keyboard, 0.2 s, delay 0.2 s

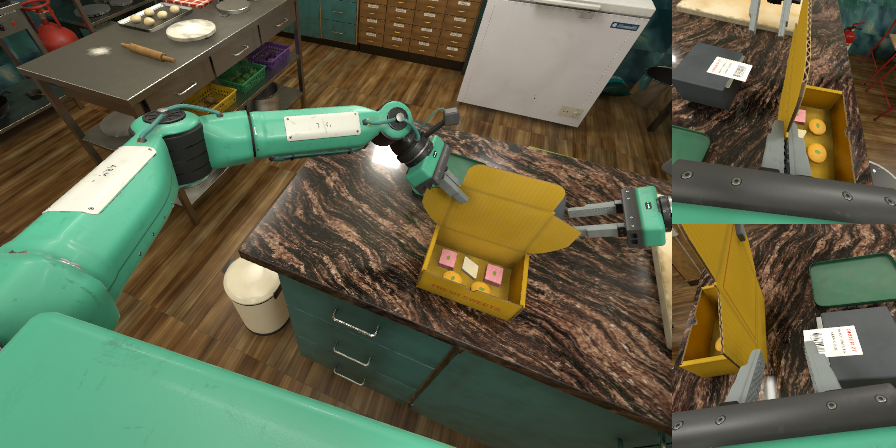R 479 503 412, -75 57 34, 41 0 91, 44. L 253 474 457, 75 57 -34, -41 0 -91, 2. Base. Head 17 51. Camera 1570, 0 78 63, 100 0 0

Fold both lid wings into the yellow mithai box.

R> a16 s15 L> x2
